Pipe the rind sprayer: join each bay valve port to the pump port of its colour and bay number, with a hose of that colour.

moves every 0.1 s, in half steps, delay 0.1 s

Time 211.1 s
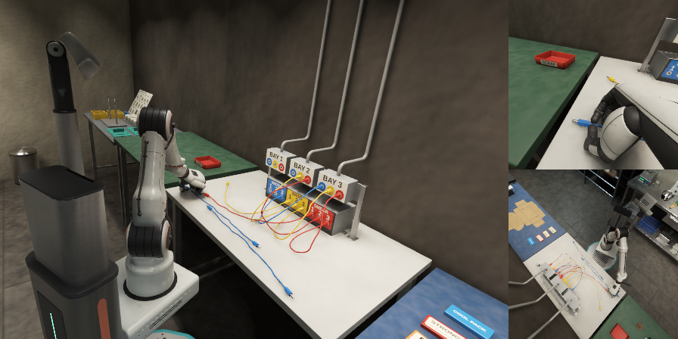C521 R425672610473588538582500558000t525553654i527578657m509562605r486557594l470556585e424555481

Rt499503501i500495500
Rt499501500i500498499
R501506498t500504499i501496498m500500497r500500498l500500498
R501496498m500500496r500500496l500500496
R501482496m500500496
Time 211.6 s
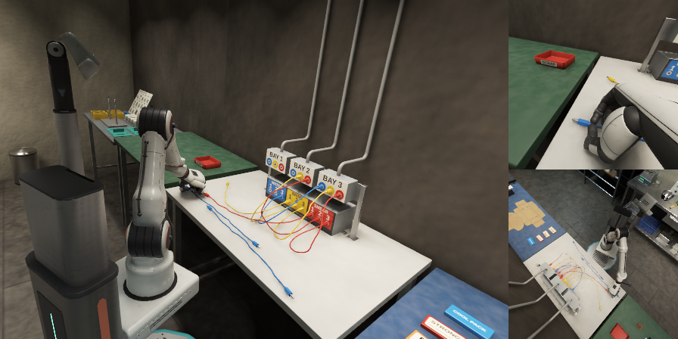C521 R425672610473588538582500558000t525554654i527576657m509562602r486557591l470556582e424555480

R505466497m500500497r500501497l501501497
R509456496m500500497r500501497
R518454497m500500496r500501497l500501497
R520458495m500500496r500501497
R513472498m500501497r500501497l500500498
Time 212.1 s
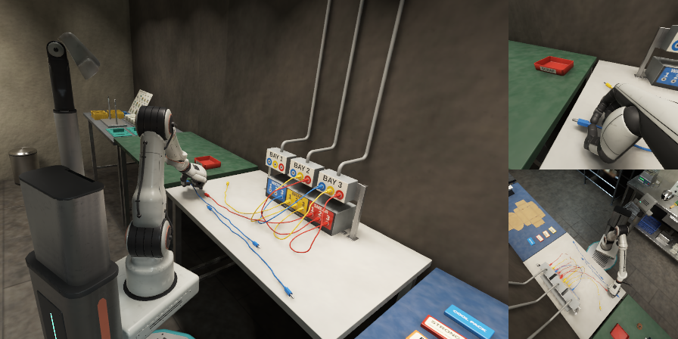C521 R428662609473588538582500558000t525554655i527576657m509562597r486558586l469557578e426553474

Rm500501498
Rl501500499
Rr499501499
R504496499
R520488510500504500500m500499501r500500501l500500501
R537478523501512498500m500499502r500500502
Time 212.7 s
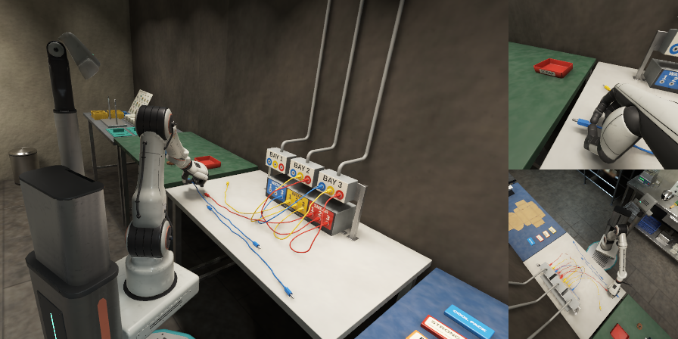C521 R429660610473588538582500558000t525554655i527576657m509563595r486559584l470557577e426553474

R558468531499518498500m500500503l501499502
R572462533499524496500r500500502
R581458528500530494500m500500502
R579460515500536492500l500500501
R576464495502538492500m500500501r500500501
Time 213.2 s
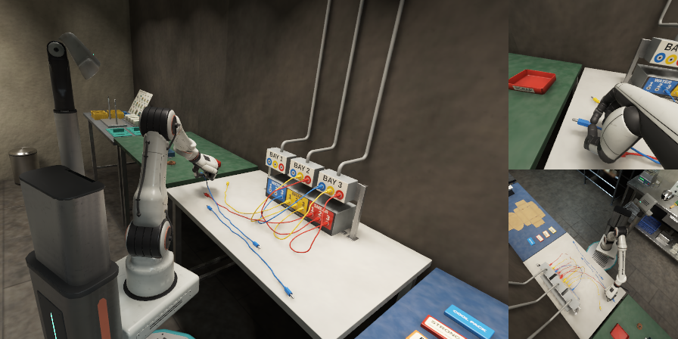C521 R448651618485590542592498539000t525554655i527576657m509562598r486559587l470556579e427555480

R569474478500538492500m500500501
R564484465500538492500r500499501l501500501
R561490453500538492500m500500502
R564494446500538492500r500500501
R566500444498536491500
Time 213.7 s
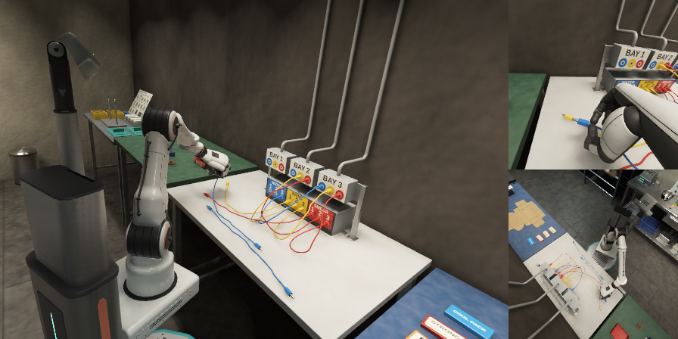C521 R467646610505590544600492505000t525554655i527576657m509562600r486558589l470556580e428555480

R571504443498538491500l500500501
R574506445498538491500
R578510448498538491500
R583512451498538491500
R588512457498538491500
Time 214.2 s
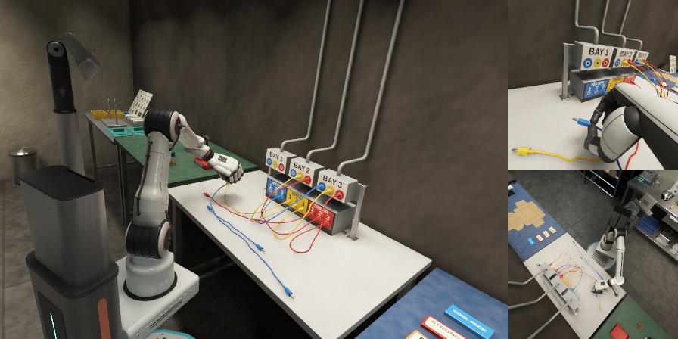C521 R488648596525589538595486471000t525554655i527576657m509562601r486558589l469556581e431557483

R590514462498538491500
R591516466498538491500
R592520470498538491500
R588524476500538492500
R583526480500536492500
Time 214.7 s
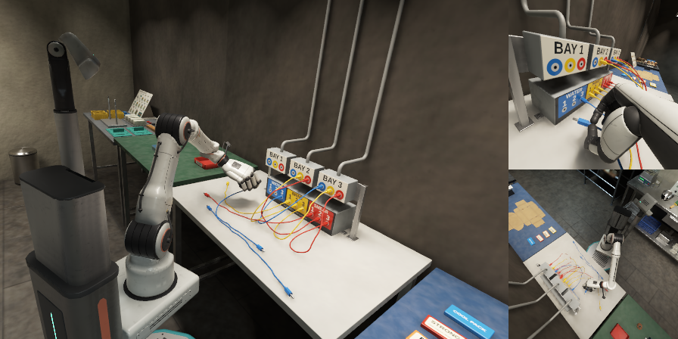C521 R513653586541587525578480440000t525554655i527576657m509562601r486558589l469556581e438564496

R568528487498534491500
R552528494498528493500
R535524502500522494500
R520520502502518494500
R510510501
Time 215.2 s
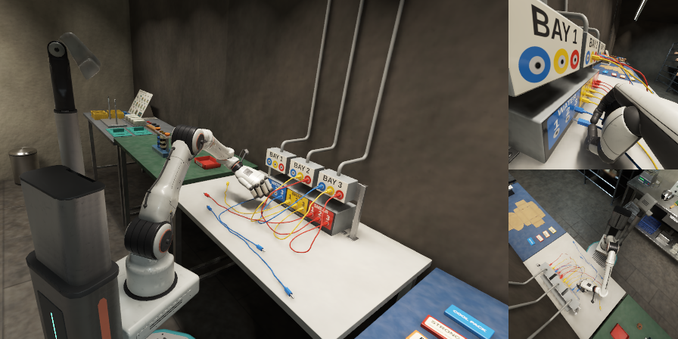C521 R529660584551585512558476422000t525554655i527576657m509562601r486558589l469556581e446576509

R502502499
hold
hold
Rm500500499l501500499
Rr500500499
hold
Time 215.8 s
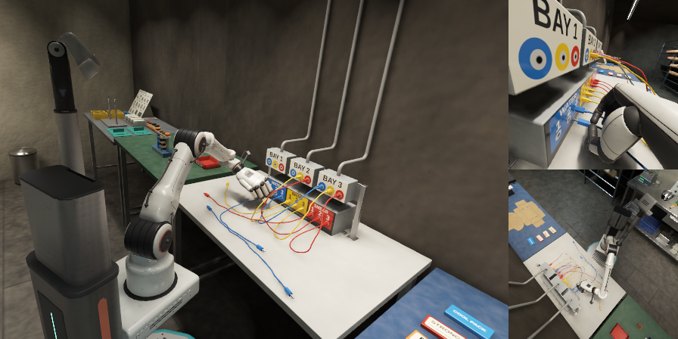C521 R529661584552585511556476421000t525554655i527576657m509562600r486558588l470556580e446577509

R499498498m500500499l500500499
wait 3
R501498502
R502498507
R504500507
R505500504
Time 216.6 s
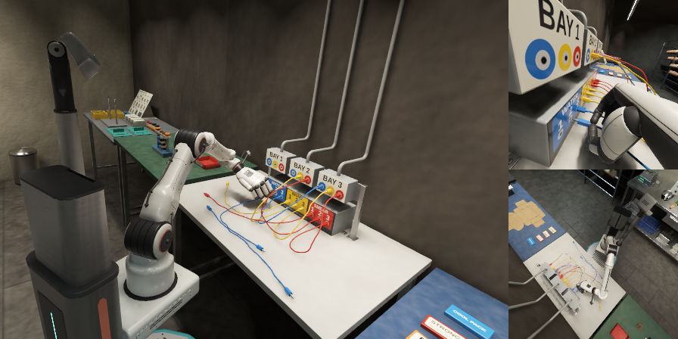C521 R529661586552585511556476421000t525554655i527576657m509562599r486558588l470556580e446578510

R508498502
R508496502
hold
hold
R501498498500500500500
hold
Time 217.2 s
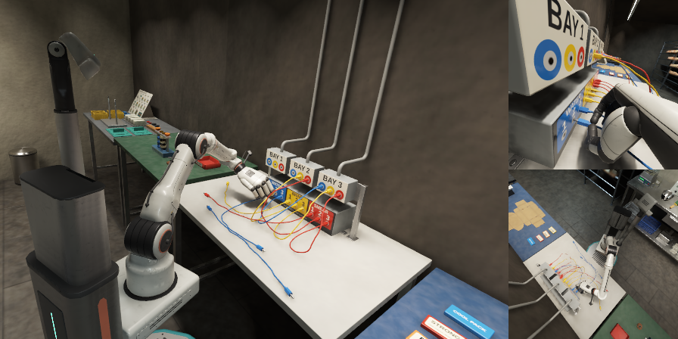C521 R531661586552585511556476421000t525554655i527576657m509562599r486558588l470556580e447579511

hold
R506498502
R511498505
R516496511
R519494514i500496498
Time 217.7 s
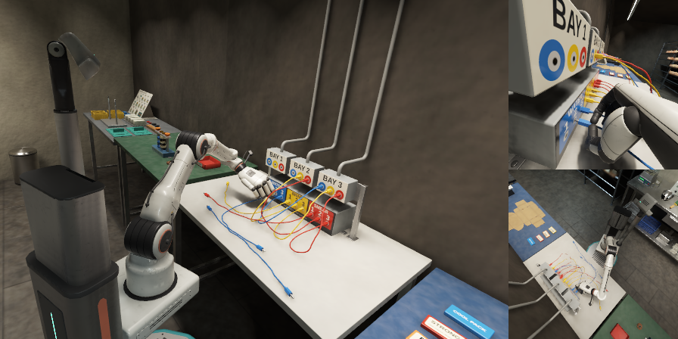C521 R532661588552585511556476421000t524555654i527576657m509562599r486558588l470556580e448580512

R523496515
R524496517m500500501l501500500
R521496514l501500501
Rr499500501
Rl500500501
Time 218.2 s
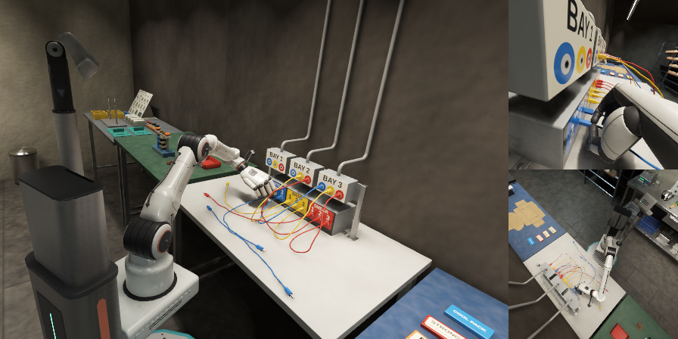C521 R534661589552585511555476420000t524555654i526577656m509562600r486558589l470556581e449583514

Rr500500501
R516496511t501502499m500500501
R512496508t501500499i500498499m500500502r500500501l501500501
R507496504t501496500i500504500m499500503r500500503l500500502
R504494501t501493501i499508501m499500503l500500503
R499490498500500500500i499508501m500500503r500500503
R492476491502506501500t501495501i499507501m500500503r500499502l501499502
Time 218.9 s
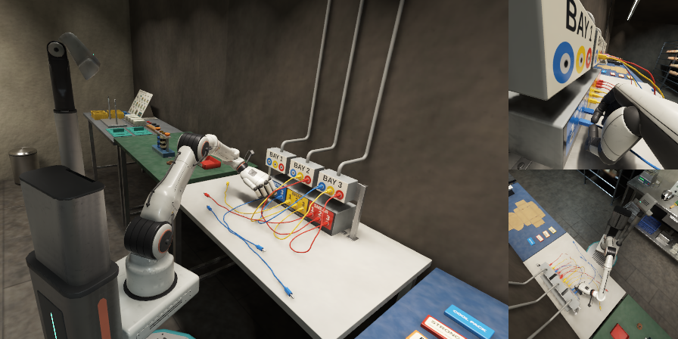C521 R534661589552584511556476421000t524550654i526582656m509562603r486558592l469556583e448581513

R480458482502512501500i499503500
R467440470504520501500t500499500i499500500
R458432459504524501500i500499500
R453434447506528502500t500501500
R452440436506530502500
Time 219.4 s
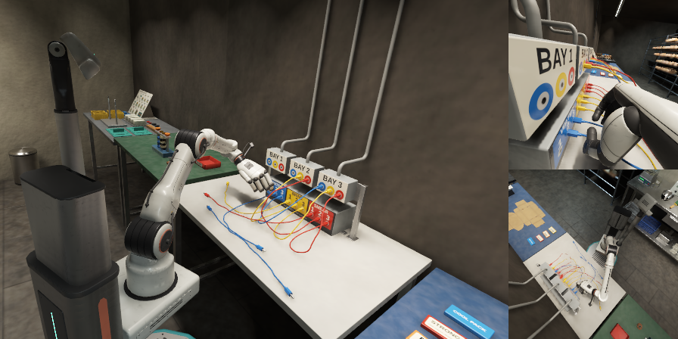C521 R526647582553584506543479412005t524547655i525586656m509562606r486557594l470555585e445575508

R454448422506532502500
R459460413504532501500
R467472407504532501500
R475482401504534501500
R480492396504534501500
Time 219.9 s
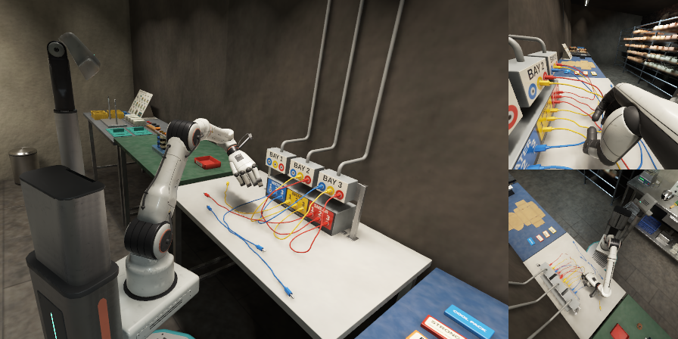C521 R515637560553585497517486403004t525548655i525586656m509562606r486557594l470555585e442565496

R486502396504532501500
R491510395506532502500
R495516394505532504500
R497522397503532503500
R497528397504532501500
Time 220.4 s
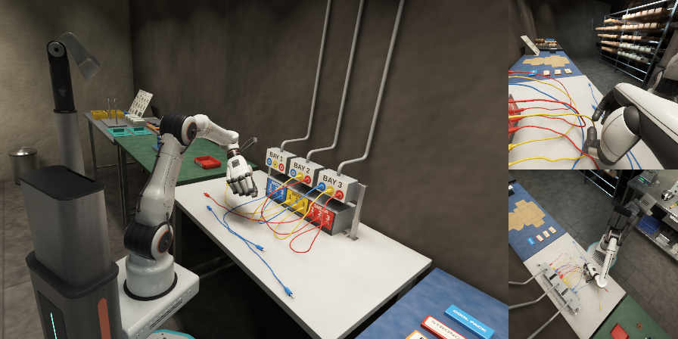C521 R512639532550586488489492401004t525548655i525586656m509562606r486557594l470555585e442557482

R498534399504530501500
R497540401503530503500
R498548408505532504500
R497554418506532502500
R499558431504530501500
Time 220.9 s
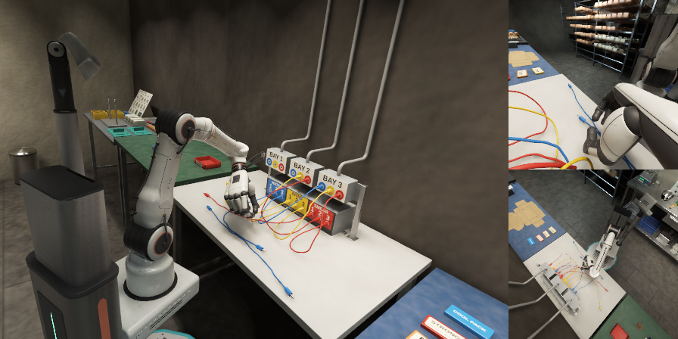C521 R511650506544587479462497408004t525548655i525586656m509562606r486557594l470555585e443554473

R501558446504526501500
R504550466504520501500
R506538481503514503500
R503520490501508502500
R501506496
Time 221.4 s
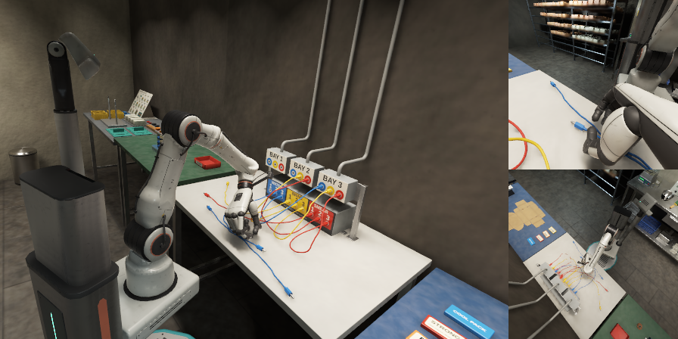C521 R512664496539588473445499417004t525548655i525586656m509562606r486557594l470555585e448556474

hold
hold
R509516498
R517532499502498501500
R516536496
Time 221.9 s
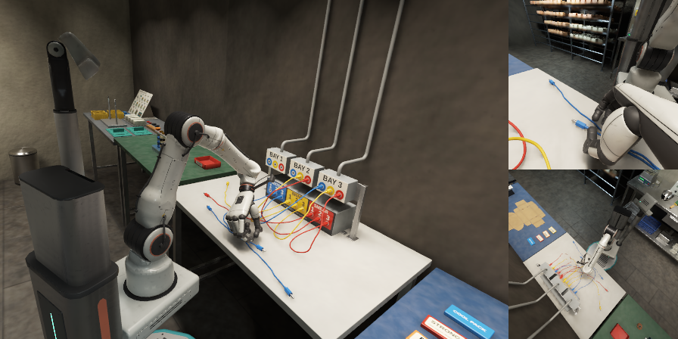C521 R514668496539588474445500417004t525548655i525586656m509562606r486557594l470555585e450557476

R508528494t500502500i500497500
R504522495t500504500i501495500
R501516498t500504500
Rt499503500i500495500
R499508498t499502501i500495500
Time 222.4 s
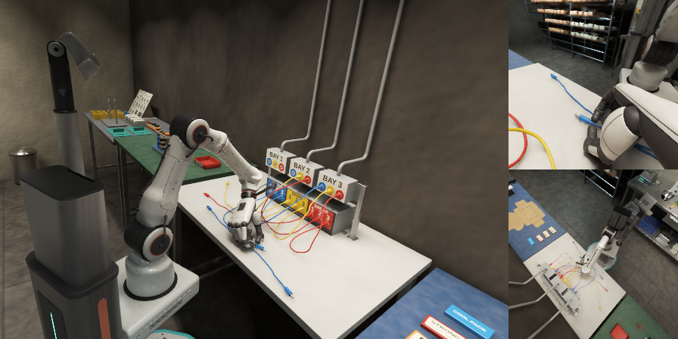C521 R515673495539588474445500417000t526552654i526581656m509562606r486557594l470555585e452558478

Rt499502501
Rt498502501i500496501
Rt498503501i500496501
R501506496t498503500i500495500
R501496498t499504500i500500499
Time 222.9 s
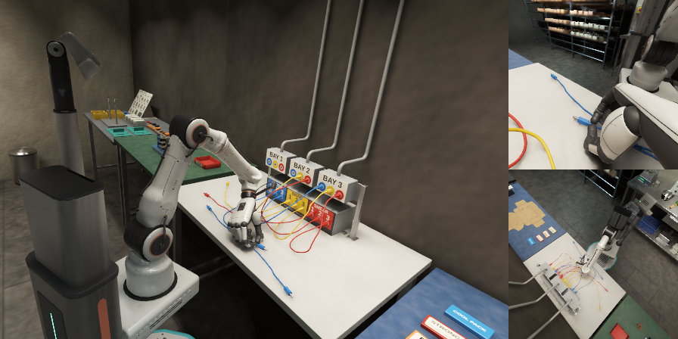C521 R515672495539588475445500417000t526554655i526577657m509562606r486557594l470555585e452558478

R501484498t499501499i500498499
R502468501t500504498i501495498m500500497r500500497l500501498
R502456507m500500495r500500496l500500496
R506454514r500500496l501500496
R508460517m500500495r500500496l501501496
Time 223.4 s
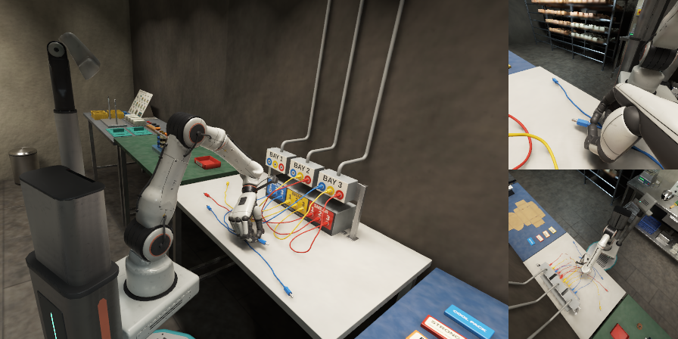C521 R516664497539589475445500416000t525555655i526576657m509562601r486557590l470556581e450556475

R505476510m500500496r500501497
Rm500500497r499501497l500501498
Rr499501498
Rm500500498l500500499
R500496500498498499500r500501499
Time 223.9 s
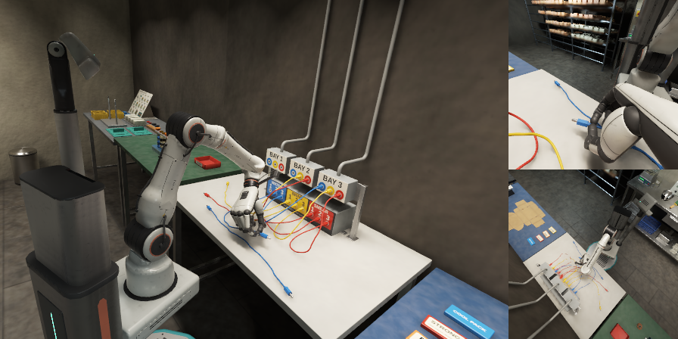C521 R517661498539589474445500417000t525555655i526576657m509562597r486558586l469557578e450556475

R502482509498492499500m500501500r500501500
R505464520496484499500m500500501l501500501
R505446535495474496500m500500502r500500501
R504436545493468496500r500500501
R501428552492466498500m500500502r500500501
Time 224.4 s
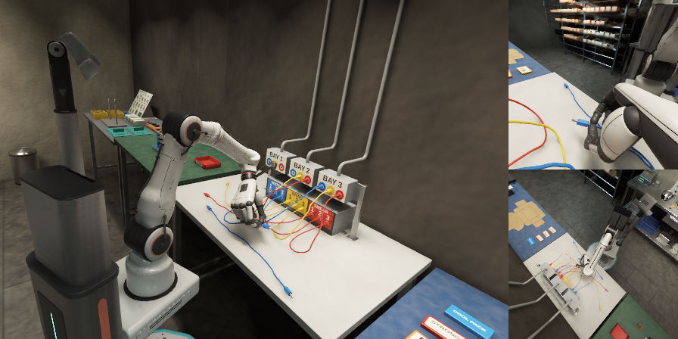C521 R518650505544587478461497408000t525555655i526576657m509562598r486558587l470557579e445555474

R504424557492464498500r500500501l500499501
R509428563492464498500m500500502r500500501
R514432567493464496500r500500501
R521436571491464495500r500500501l501500501
R526440574491462495500
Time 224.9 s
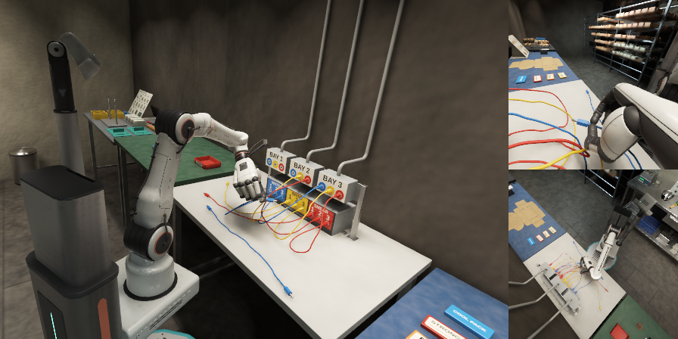C521 R521631523551585488494490401000t525555655i526576657m509562600r486558588l469556580e441555476

R534448577492462498500r500500501
R537454580493462496500
R543464581493462496500m500500501
R547470582495462496500
R549482581495462496500
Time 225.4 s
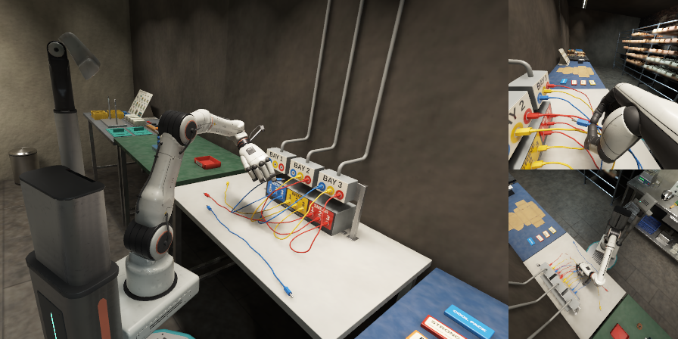C521 R532620546555584500528482406000t525555655i526576657m509562600r486558589l470556581e443558483

R549492577495462496500
R544504565495464496500
R537514550497468497500
R528520533497474497500
R520522518499482498500
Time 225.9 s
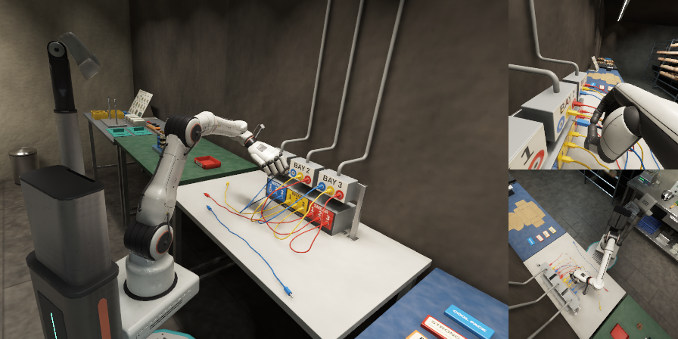C521 R543622563554583511553476419000t525555655i526576657m509562600r486558589l470556581e445561488

R510514507501490498500
hold
hold
hold
Rm499500499r500500499
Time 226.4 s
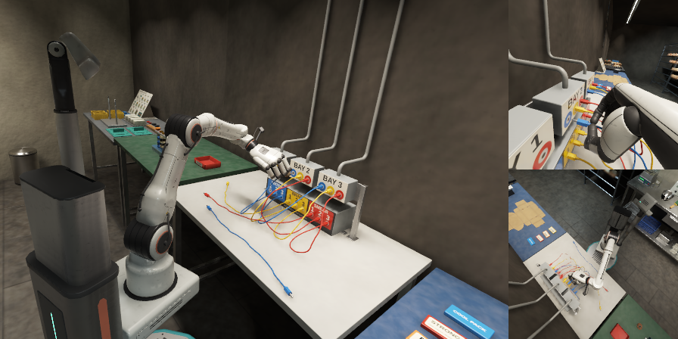C521 R544623564554583513556475421000t525555655i526576657m509562600r486558589l470556581e445560487

R502500501l500500499
R503498503m500500499
R507498506
R510498507
R510498507
hold
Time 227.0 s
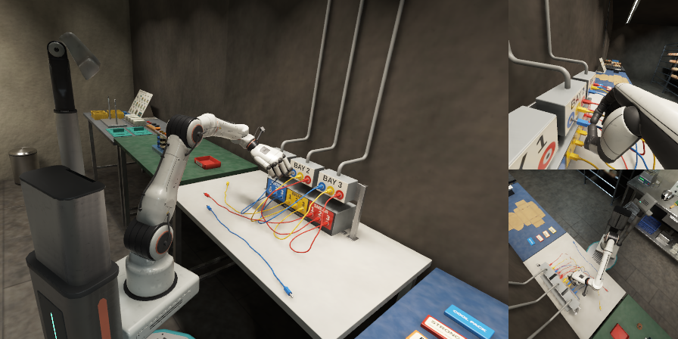C521 R546623566554583513556476421000t525555655i526576657m509562599r486558588l469556580e446562489

hold
R504498501
R509498505
R514496510
R519496514
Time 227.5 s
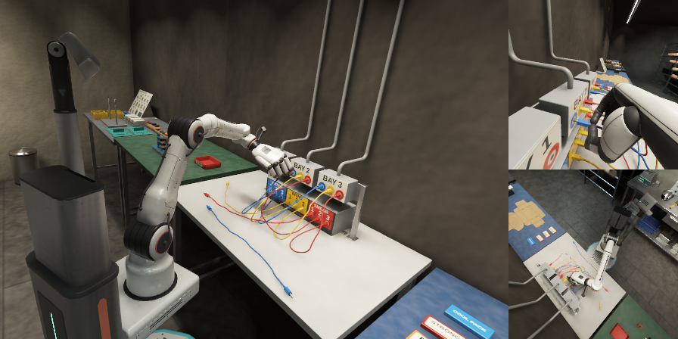C521 R547623567554583513556476421000t524555655i526576657m509562599r486558588l469556580e447563491

R522496517
R524498517t501504498i501495498
Rt501505498i501494498
Ri501493497
Rt501506497
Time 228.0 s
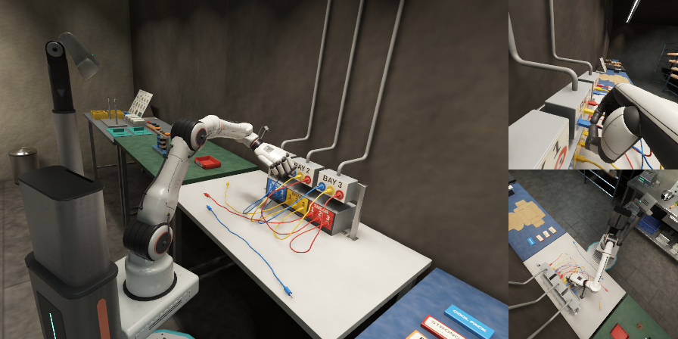C521 R549623569554583513556476420000t524555655i526576657m509562599r486558588l469556580e449565493

Rt502507497i502492497
hold
R511498505t502503498i501497498m500500501r500500501l501500501
R507498504t501495499i499505499m500500503r500500503l501500502
R504498501500498500500t500490501i498511500r500498504l501499504
R501496498500496500500t500489502i498512501m499500503r499500503l500500503
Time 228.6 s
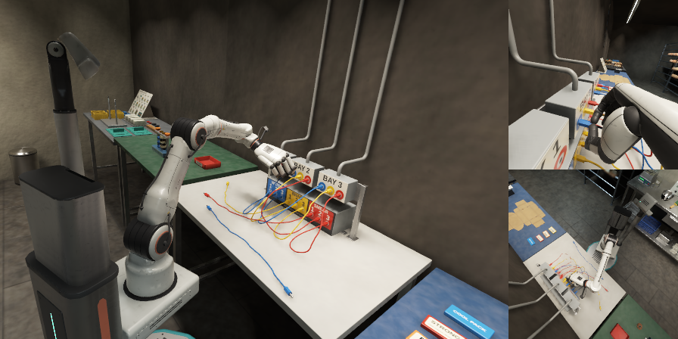C521 R549623570555583514556476421000t524551654i526580655m509562602r486557591l470556582e448564492

R498490493499490502500t500493501i498511502m499500503r500500503l500500502
R493484490499484504500t500498499i499503500m500500503r500500502l500500501
R488474484499476504500m500500502
R484472483498470506500t500501500i500498500
R481470480500466506500
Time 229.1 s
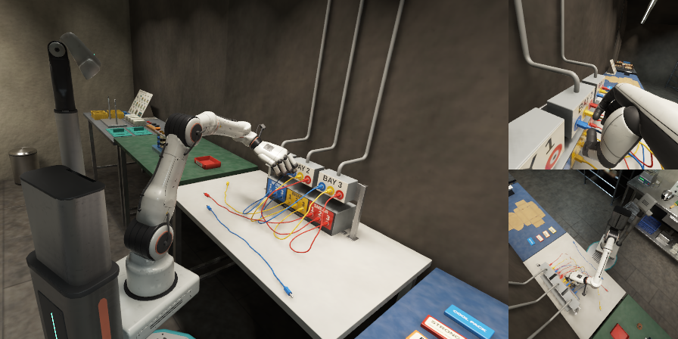C521 R547619568549584522570476433010t524545654i525589657m509561605r486557594l470555584e444557481

R479470479500464506500
R476474476500464506500
R474476476500464508500
R470480475498464506500
R468484474498464506500
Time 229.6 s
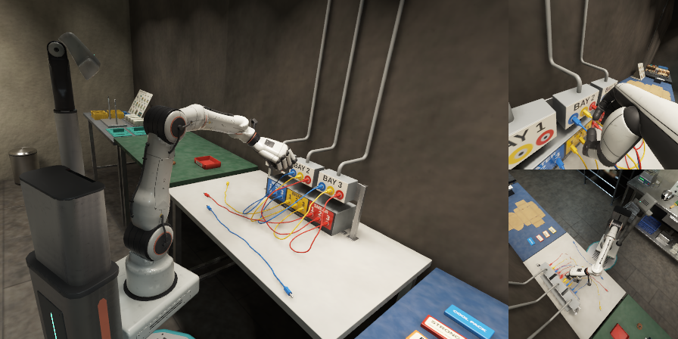C521 R540612563535587535590480461009t524545655i525589657m509561605r486557594l470555584e435550461

R465492475500464508500
R465496475500464508500
R461502476498464506500
R457506475498464506500
R451516475500464506500
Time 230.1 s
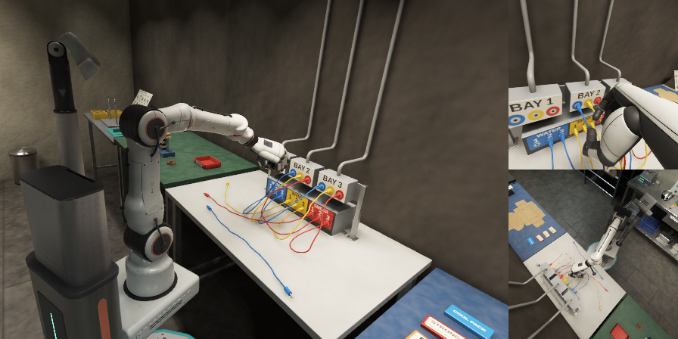C521 R528613557516589543599485494009t524545655i525589657m509561605r486557594l470555584e425549445

R448524479500464508500
R445530482500466508500
R442534483500468506500
R440540485498470506500
R437544486498470506500
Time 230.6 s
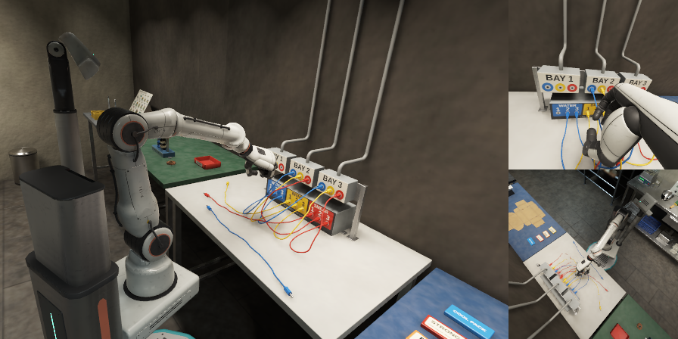C521 R512621553499590544596489525009t524545655i525589657m509561605r486557594l470555584e416550435

R434548491498470508500
R431550493500472508500
R431554494500472508500
R430554496498472508500
R428558498498472508500
